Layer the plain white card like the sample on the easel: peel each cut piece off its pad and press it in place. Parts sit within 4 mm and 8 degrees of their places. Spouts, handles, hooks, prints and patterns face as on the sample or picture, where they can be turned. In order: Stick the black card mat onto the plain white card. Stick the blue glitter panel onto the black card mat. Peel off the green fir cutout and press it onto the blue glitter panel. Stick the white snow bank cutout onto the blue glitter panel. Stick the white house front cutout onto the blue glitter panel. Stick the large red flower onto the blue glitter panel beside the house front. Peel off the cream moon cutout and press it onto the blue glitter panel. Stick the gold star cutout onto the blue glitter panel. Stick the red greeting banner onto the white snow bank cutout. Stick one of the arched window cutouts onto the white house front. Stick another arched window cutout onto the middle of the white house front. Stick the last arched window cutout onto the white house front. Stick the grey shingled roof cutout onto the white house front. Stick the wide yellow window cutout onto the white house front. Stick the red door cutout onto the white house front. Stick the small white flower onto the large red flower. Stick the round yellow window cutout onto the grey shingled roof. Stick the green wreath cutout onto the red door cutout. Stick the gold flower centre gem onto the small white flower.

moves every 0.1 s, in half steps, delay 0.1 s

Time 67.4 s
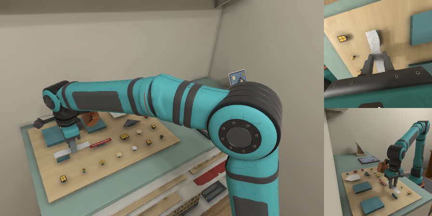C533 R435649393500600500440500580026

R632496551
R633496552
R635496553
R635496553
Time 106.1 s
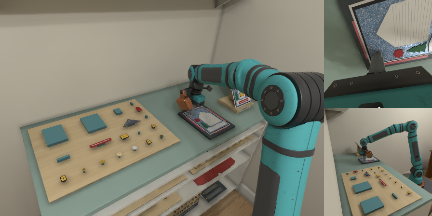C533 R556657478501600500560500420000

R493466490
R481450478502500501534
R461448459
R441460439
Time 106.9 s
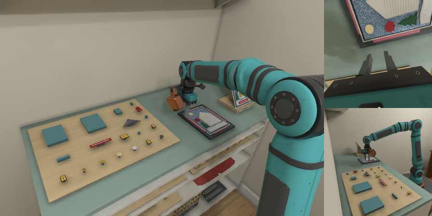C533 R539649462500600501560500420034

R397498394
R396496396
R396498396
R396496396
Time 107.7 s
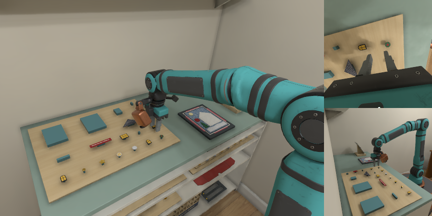C533 R505649428501600501560500420034

R395498396
R394498395
R394498395
R394500395
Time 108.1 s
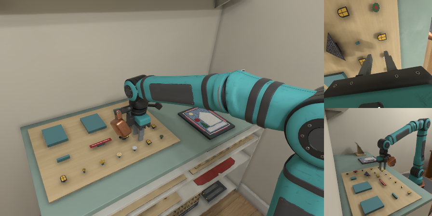C533 R488649411501600501560500420034

R395502396
R397504397
R406506406
R419506418
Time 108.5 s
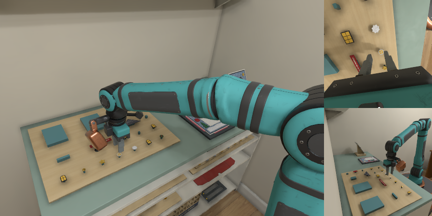C533 R473649396501600501560500420034

R439506438
R458504456
R476502475
R488500486
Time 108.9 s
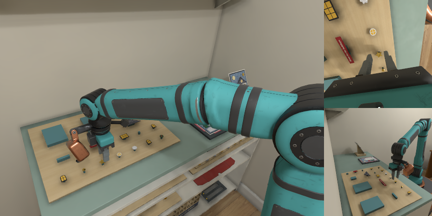C533 R462651386500600501560500420034

hold
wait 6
R502498501
hold
hold
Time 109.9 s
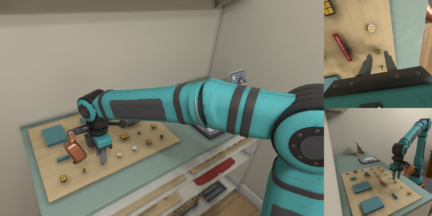C533 R462651385500600500560500420034

R502512501499498502500
R502524501
R500532503
R502528501
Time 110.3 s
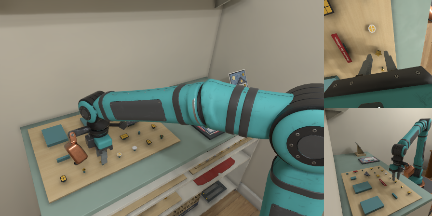C533 R462654386500600500560500420034

hold
R501506498500500500500
hold
R501498498
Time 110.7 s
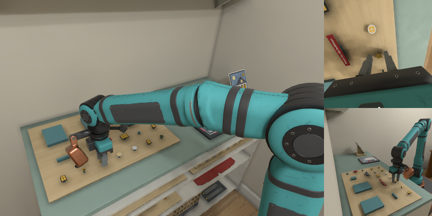C533 R462657386500600500560500420034

hold
hold
R500496500500500500485
hold
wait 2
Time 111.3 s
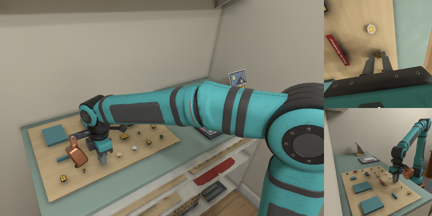C533 R462656386500600500560500420021

R503496500
R503490500
R508476503
R514460511
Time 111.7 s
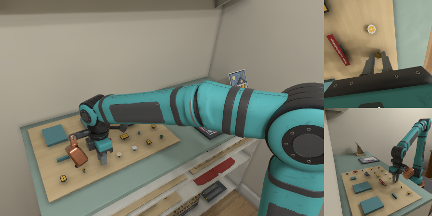C533 R462656386500600500560500420021

R529456527
R550462546
R572476567
R590486584
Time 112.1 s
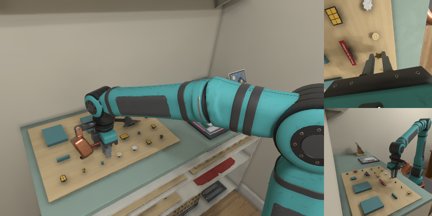C533 R468649392500600500561500420021

R602492593
R606496599
R607498600
R607500600
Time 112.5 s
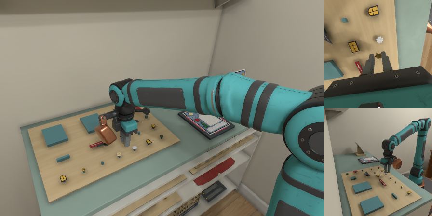C533 R485649408499600499561500420021

R607500600
R607498600
R607498600
R607498600
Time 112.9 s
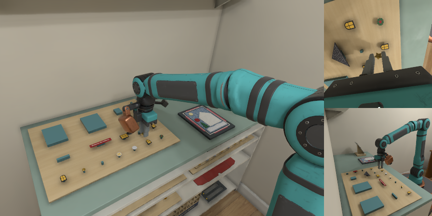C533 R500649423499600499560500420021

R607498600
R607498600
R607498600
R607498600
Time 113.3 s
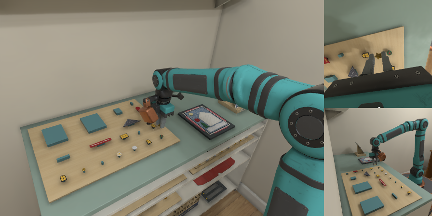C533 R517649439499600499560500420021

R607498600
R607500600
R607498600
R607498600
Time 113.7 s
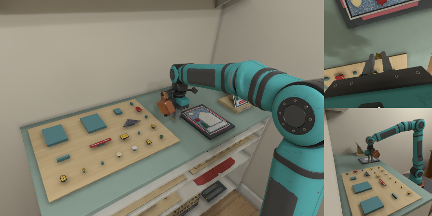C533 R535649456499600499561500420021

R607500600
R605502599
R605506599
R606512599
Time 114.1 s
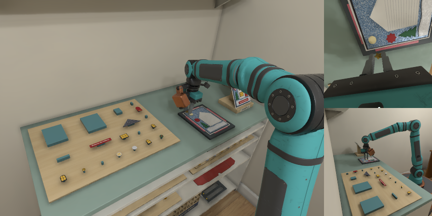C533 R552649472499600499561500420021

R602518594
R591520585
R573518569
R553514549
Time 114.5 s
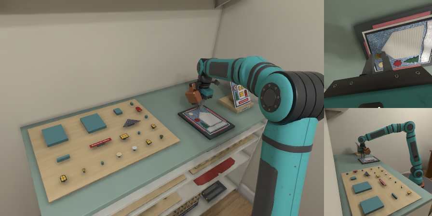C533 R570653489499600499561500420021

R534508531
R519502515
hold
hold
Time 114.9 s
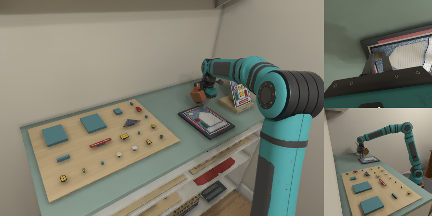C533 R574654493500600499561500420021

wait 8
R500496497
hold
hold
R499506494
R500516493
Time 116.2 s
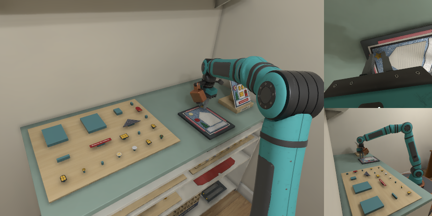C533 R574654493500600500560500420021

R502520491
R502516494
R501508496
hold
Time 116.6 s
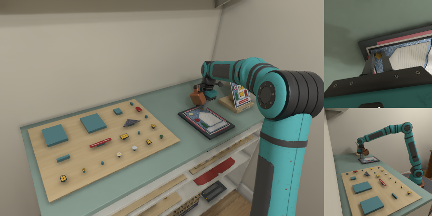C533 R574657493500600500560500420021

hold
hold
R501498498500502500503
hold
R501496498
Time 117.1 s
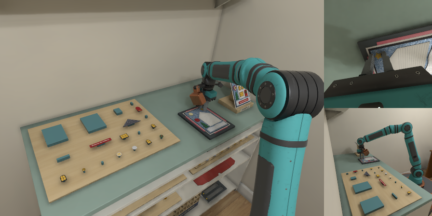C533 R574658493500600499560500420024

R501488498
R500480497
R500480497
hold
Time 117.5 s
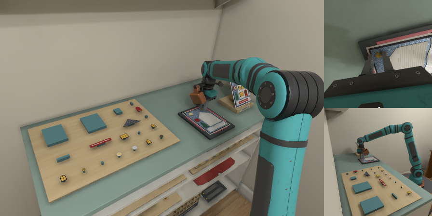C533 R574656493500600499560500420024

R500494497
hold
R500496497500500500476
hold
hold
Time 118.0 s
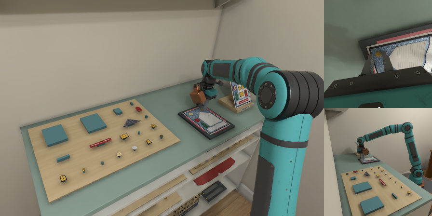C533 R574655492500600499560500420005

hold
R501502498
R501510498
R502514497
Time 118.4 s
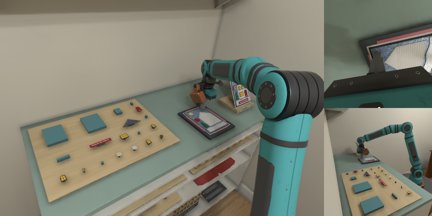C533 R574656493500600499560500420000

hold
R500504497
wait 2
R500494497
R500484497
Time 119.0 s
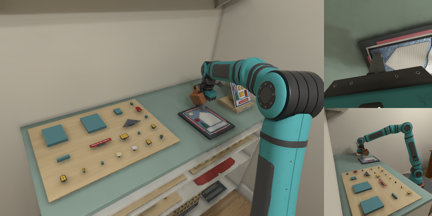C533 R574657492500600499560500420000

R492466491
R479448482500500500527
R454448465
R430460450
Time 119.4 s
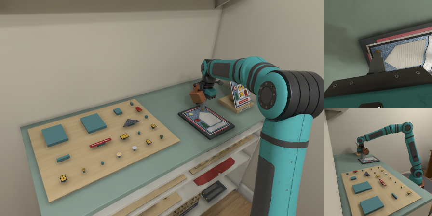C533 R573653492500600499560499420000

R406476435
R392488424
R382494417
R380496413
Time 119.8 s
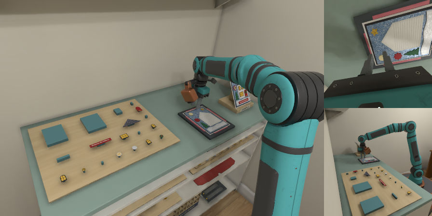C533 R557649481500600499560499420027

R379496415502498501500
R380496413
R379498415
R380498413
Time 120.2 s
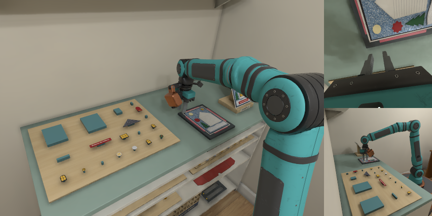C533 R537648467501600500560500420027

R379498414
R379498414
R379496414
R378496413
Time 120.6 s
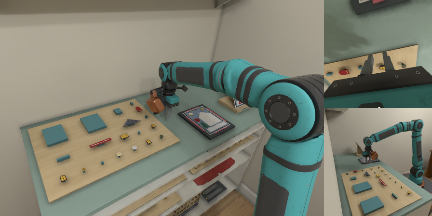C533 R517649453501600500560500420027

R378496413
R376498415
R378498416
R378498416
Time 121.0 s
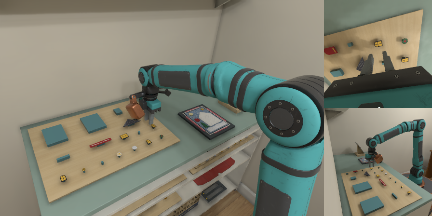C533 R499648441501600500560500420027

R379498414
R378500413
R376502415
R380504417
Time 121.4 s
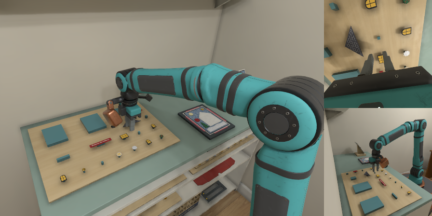C533 R477649426501600500560500420027

R389506424
R405506434
R428504449
R450502463
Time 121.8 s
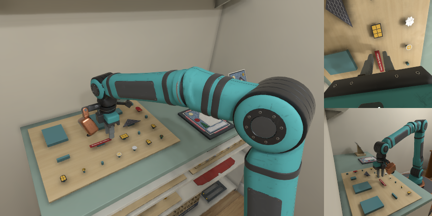C533 R460650415501600500560500420027

R471500478
R486500489
hold
hold
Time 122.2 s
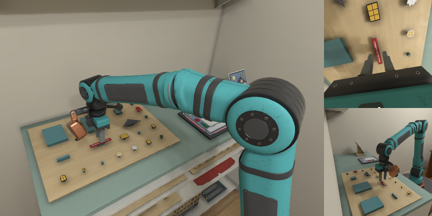C533 R454651410500600500560500420027

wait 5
R502498501
hold
hold
hold
